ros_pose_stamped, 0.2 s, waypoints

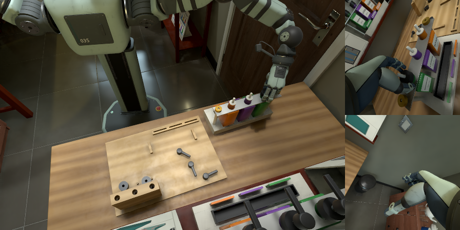R 474 -328 1240, 1 0 -100, 96 -29 1, 81, tips 13 -10 103, 18 89 104, 3 90 105, -11 90 102. L 368 644 941, -1 -1 -100, -95 32 1, 43, tips 13 -11 105, 20 -67 105, 5 -67 105, -8 -34 54. Base. Camera 812 277 1536, -54 1 -84, 7 100 -3
right_pose: {position: {x: 0.4743, y: -0.3279, z: 1.2395}, orientation: {x: 0.803, y: 0.597, z: 0.004, w: 0.001}}
right_gripper: {position: 0.0806}
right_thumb: {thumb_x: 0.0126, thumb_y: -0.0104, thumb_z: 0.1033}
right_index: {index_x: 0.0177, index_y: 0.0890, index_z: 0.1043}
right_middle: {middle_x: 0.0033, middle_y: 0.0896, middle_z: 0.1053}
right_ring: {ring_x: -0.0105, ring_y: 0.0899, ring_z: 0.1022}
left_pose: {position: {x: 0.3683, y: 0.6445, z: 0.9412}, orientation: {x: 0.583, y: -0.812, z: -0.001, w: 0.006}}
left_gripper: {position: 0.0432}
left_thumb: {thumb_x: 0.0134, thumb_y: -0.0114, thumb_z: 0.1046}
left_index: {index_x: 0.0199, index_y: -0.0674, index_z: 0.1054}
left_middle: {middle_x: 0.0051, middle_y: -0.0670, middle_z: 0.1052}
left_ring: {ring_x: -0.0081, ring_y: -0.0337, ring_z: 0.0536}
base: {forward: 0.0000, left: 0.0000, turn_left: 0.000}

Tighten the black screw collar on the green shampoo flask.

right_pose: {position: {x: 0.4757, y: -0.3285, z: 1.2387}, orientation: {x: 0.803, y: 0.597, z: 0.004, w: 0.000}}
left_pose: {position: {x: 0.3689, y: 0.6450, z: 0.9420}, orientation: {x: 0.737, y: -0.676, z: 0.002, w: 0.002}}
left_gripper: {position: 0.0442}
left_thumb: {thumb_x: 0.0135, thumb_y: -0.0108, thumb_z: 0.1046}
left_index: {index_x: 0.0199, index_y: -0.0680, index_z: 0.1054}
left_middle: {middle_x: 0.0050, middle_y: -0.0674, middle_z: 0.1052}
left_ring: {ring_x: -0.0081, ring_y: -0.0338, ring_z: 0.0549}
base: {forward: 0.0001, left: -0.0001, turn_left: 0.001}
